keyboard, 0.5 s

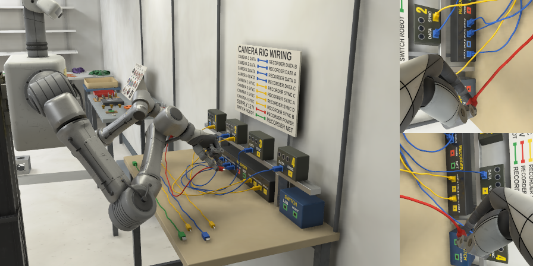R 58 480 1318, 53 77 -36, 55 1 84, 0, tips 17 41 134, 17 64 135, 7 49 67, -11 47 60. L -128 506 1820, 12 76 64, -96 -8 28, 1, tips 16 -37 133, 17 -61 135, 7 -48 68, -11 -47 60. Base. Camera 652, 0 27 96, 100 0 0

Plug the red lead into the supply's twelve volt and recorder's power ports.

R> d1 r5 w115 q17 thumb 0 0 1 L> d33 r4 w26 e17 x1
